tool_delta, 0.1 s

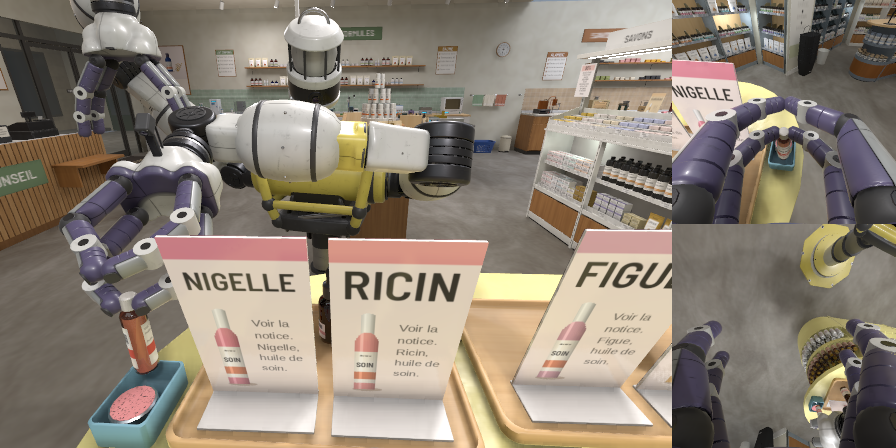R -490 75 838, 0 100 0, 99 0 11, 202, tips 29 -117 235, 29 116 235, -29 116 235, -29 -116 235. L -247 198 312, 5 37 -93, -100 0 -5, 0, tips 29 11 230, 29 -9 230, -29 -17 233, -29 17 233. Camera 378, 0 38 92, 100 1 0

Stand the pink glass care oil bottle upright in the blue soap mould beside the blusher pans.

R500500500i500500500m500500500r500500500 L500500500500500500504t500507502i500492503m500504499r500496499
